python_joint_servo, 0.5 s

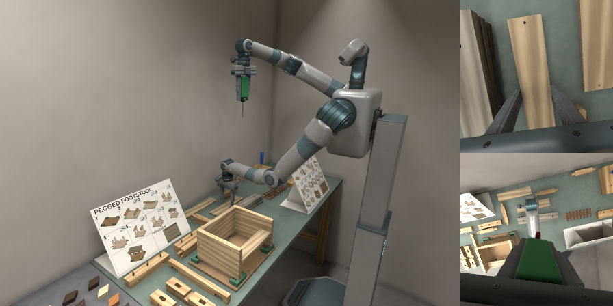R joints 119 -8 -88 61 116 -102 93, 574 152 675, 0 0 -100, -36 -93 0, 42. L joints 33 -5 -6 58 -1 -91 97, 666 159 16, 0 0 -100, 100 -1 0, 60. Torso joints 930. Base. Camera -213 1335 823, 56 -77 -31, -80 -59 1
right.servo_j([2.080, -0.134, -1.530, 1.059, 2.025, -1.780, 1.621])
right.gripper.move(0.042)
left.servo_j([0.568, -0.080, -0.100, 1.020, -0.012, -1.588, 1.692])
left.gripper.move(0.060)
torso.move(0.930)
base.move(0.000, 0.000, 0.000)

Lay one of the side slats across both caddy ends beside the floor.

right.servo_j([2.081, -0.134, -1.529, 1.059, 2.025, -1.781, 1.621])
right.gripper.move(0.032)
left.servo_j([0.568, -0.081, -0.099, 1.051, -0.017, -1.621, 1.697])
left.gripper.move(0.047)
